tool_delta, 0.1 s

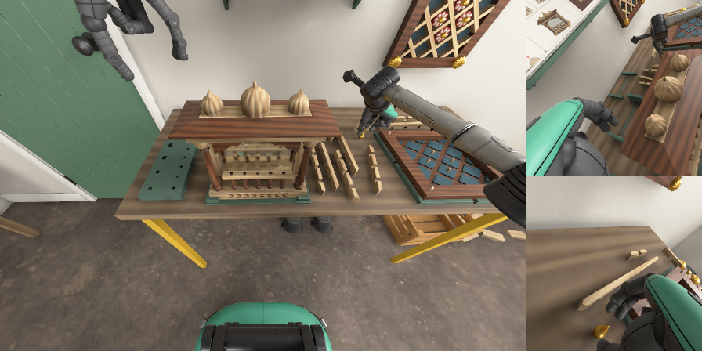R 363 381 520, 1 100 8, 85 -5 52, 33, tips 15 23 124, 24 71 125, 6 71 125, -10 40 66, -21 39 59. L -165 96 300, 11 99 -2, -62 5 -78, 72, tips 15 -3 124, 24 -90 125, 6 -91 125, -10 -41 66, -21 -39 59. Base. Head 0 38. Camera 424, 0 78 63, 100 0 0

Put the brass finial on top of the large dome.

R499499518499500500501t500500500i500500500m500500500r500500499l500500500 L500500500500500500499t500500500i500500500m500500500r500500500l500499499 E501500
